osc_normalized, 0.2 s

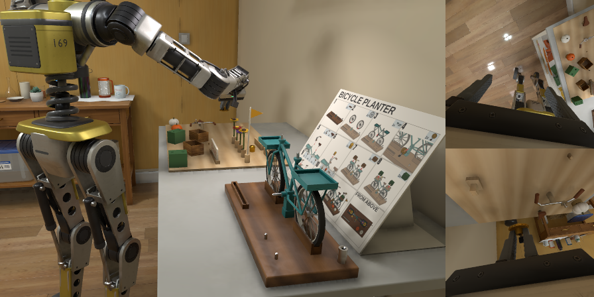R 609 -241 118, 46 54 -70, -76 65 -1, 15. L 354 196 382, 0 0 -100, 0 -100 0, 110. Base. Camera -742 -933 404, 85 44 -30, 46 -89 1

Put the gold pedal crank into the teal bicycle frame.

[0.000, 0.000, 0.000, 0.000, 0.000, 0.000, 1.00, 0.000, 0.000, 0.000, 0.000, 0.000, 0.000, -1.00, 0.000, 0.000, -0.014]
